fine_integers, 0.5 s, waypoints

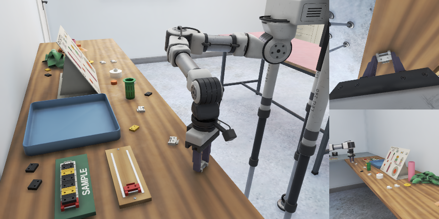R 617 311 18, 0 0 -100, 76 65 0, 39. Base. Camera 857 903 501, -19 -87 -44, -98 21 0
61739,31082,1827,-13036,-28550,16,3914,0,0,0

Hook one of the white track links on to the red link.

65519,31470,7045,-14917,-27621,-20,2954,1,0,0
